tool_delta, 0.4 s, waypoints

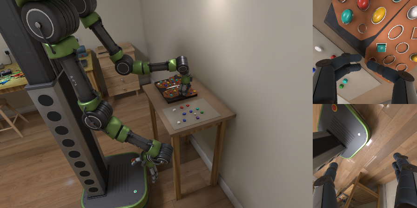R -150 874 606, -30 95 5, 80 28 -53, 126, tips 0 -75 146, 12 74 147, -12 74 147. L 130 687 1053, -9 99 -14, 56 17 81, 10, tips 0 12 126, 12 -15 130, -12 -14 130. Base. Camera 1505, -5 58 81, 100 9 0

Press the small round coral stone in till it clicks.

R500500500 L500505515501500500507t500507506i500500500m500499500 B500500500
